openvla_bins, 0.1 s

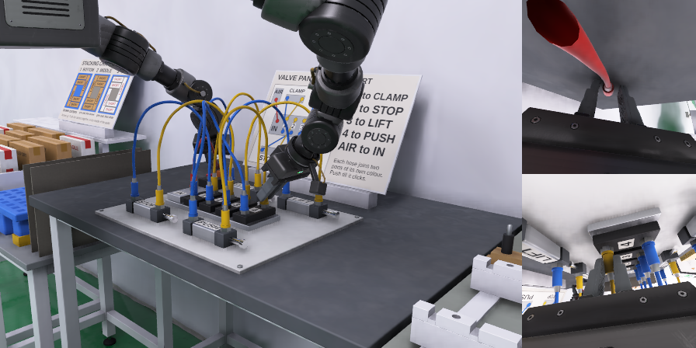R 12 42 1058, -50 61 61, -67 16 -72, 15. L -142 -30 1580, 7 65 76, -99 -5 13, 29. Camera 345, 1 -97 -23

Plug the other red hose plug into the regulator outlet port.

128 128 128 128 128 128 0 128 128 128 128 128 128 68
